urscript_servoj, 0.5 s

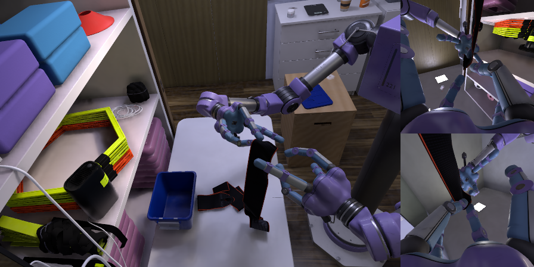R joints 48 15 69 146 -114 -59, 695 -134 536, 0 100 9, -57 -7 82, 0, tips 0 -12 182, 116 0 177, 2 6 182, -115 0 177. L joints 49 -1 74 124 -110 -62, 696 -13 538, 0 -100 -2, 65 2 -76, 26, tips 0 23 179, 146 0 157, 0 -23 178, -144 0 160. Camera 1078 303 1140, -30 -66 -69, -83 54 -15
servoj([0.8364, 0.2610, 1.1990, 2.5485, -1.9867, -1.0373]) # right
rq_move(255) # right
set_thumb([0.000, -0.012, 0.182]) # right
set_index([0.116, 0.000, 0.177]) # right
set_middle([0.002, 0.006, 0.182]) # right
set_ring([-0.115, 0.000, 0.177]) # right
servoj([0.8568, -0.0088, 1.2829, 2.1658, -1.9255, -1.0813]) # left
rq_move(222) # left
set_thumb([0.000, 0.023, 0.179]) # left
set_index([0.146, 0.000, 0.157]) # left
set_middle([0.000, -0.023, 0.178]) # left
set_ring([-0.144, 0.000, 0.160]) # left

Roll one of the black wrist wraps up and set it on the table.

set_thumb([0.000, 0.004, 0.174]) # right
set_index([0.115, 0.000, 0.177]) # right
set_middle([0.000, -0.011, 0.173]) # right
servoj([0.8621, -0.0237, 1.2905, 2.1414, -1.9360, -2.0461]) # left
set_ring([-0.147, 0.000, 0.156]) # left
